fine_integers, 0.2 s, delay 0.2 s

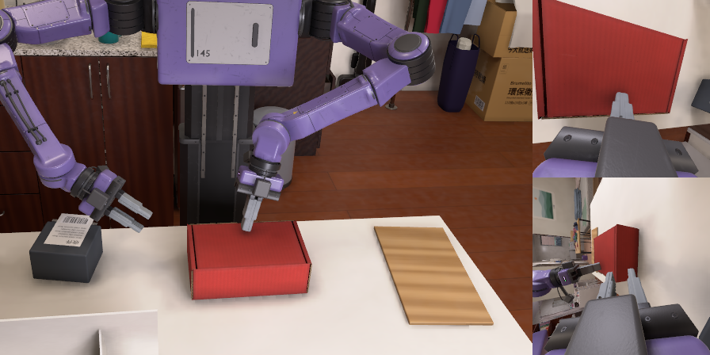R 445 -197 122, 29 83 -47, 21 -54 -82, 25. L 430 30 97, 27 -25 -93, -3 -97 25, 0. Base. Camera 1526 -122 873, -85 15 -51, 13 99 7
44491,-19708,12201,-20908,-523,-4430,2458,43031,2999,9712,28581,122,3921,0,0,0,0

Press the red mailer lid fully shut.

43131,-22729,12211,-22090,-3857,-6543,2758,44690,4487,12340,28474,-987,3466,0,5,0,1
